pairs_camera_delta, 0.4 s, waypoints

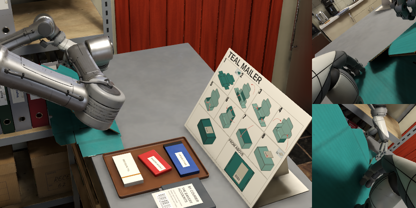R -212 -37 1740, 1 87 49, -25 -47 84, 43, tips 14 20 134, 24 77 134, 7 81 135, -12 82 132. L -296 -111 1952, 4 89 46, -100 6 -2, 97, tips 9 6 133, 25 -108 136, 7 -108 135, -11 -108 131. Base. Camera 1864, 0 -83 -55

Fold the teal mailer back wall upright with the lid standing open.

R: position x=+11 y=+9 z=+18 rotation rx=+0.2 ry=+0.1 rz=+0.0 grip=+4 thumb thumb_x=+0 thumb_y=+0 thumb_z=+0 index index_x=+2 index_y=+8 index_z=+2 middle middle_x=+0 middle_y=+0 middle_z=+0 ring ring_x=+0 ring_y=+0 ring_z=-1 | L: position x=+0 y=+9 z=+5 rotation rx=-0.8 ry=+0.1 rz=+0.0 grip=-15 thumb thumb_x=+1 thumb_y=-8 thumb_z=+2 index index_x=+0 index_y=+0 index_z=+0 middle middle_x=-1 middle_y=-3 middle_z=+0 ring ring_x=+0 ring_y=+0 ring_z=+0
